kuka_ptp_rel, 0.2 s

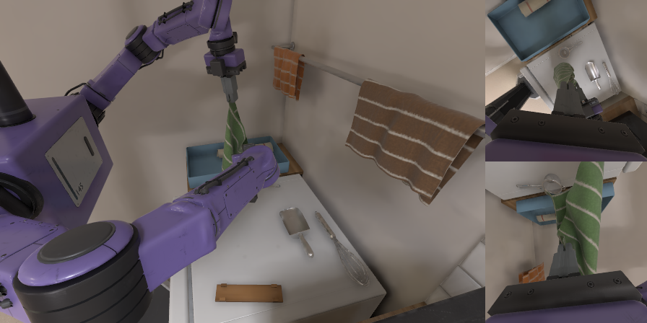R joints 106 37 67 91 -6 -42 -67, 554 21 264, 6 88 -47, -100 4 -6, 2. L joints 129 20 78 75 -21 -126 -33, 533 91 434, 15 9 -98, 76 -64 6, 2. Torso joints 814. Base. Camera 430 -536 644, 16 81 -57, 98 -22 -2

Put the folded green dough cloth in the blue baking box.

R: PTP_REL {A1 5.21, A2 0.46, A3 -2.91, A4 0.51, A5 -1.68, A6 -3.66, A7 3.77}
R: GRIP(0.0)
L: PTP_REL {A1 0.20, A2 1.40, A3 -0.28, A4 2.16, A5 -2.43, A6 3.62, A7 2.63}
L: GRIP(0.0)
